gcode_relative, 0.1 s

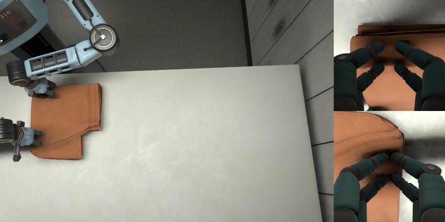R 399 -191 53, 1 0 -100, -56 -83 0, 2, tips 18 -9 131, 19 10 131, -19 10 131, -19 -8 131. L 264 -48 63, 0 0 -100, 59 81 0, 15, tips 19 16 131, 19 -15 131, -19 -15 131, -19 16 131. Base. Camera 820 158 1188, -18 12 -98, 59 81 0

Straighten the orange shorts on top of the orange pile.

T1 G91 G1 X0.1 Y0.2 Z1.3 A0.0 B0.0 C0.0 S10.8
T1 M100 (thumb) 0.0 -3.1 0.1
T1 M100 (index) 0.0 2.9 -0.2
T1 M100 (middle) 0.0 2.9 -0.1
T1 M100 (ring) 0.0 -3.1 -0.3
T2 G91 G1 X-0.1 Y0.0 Z1.8
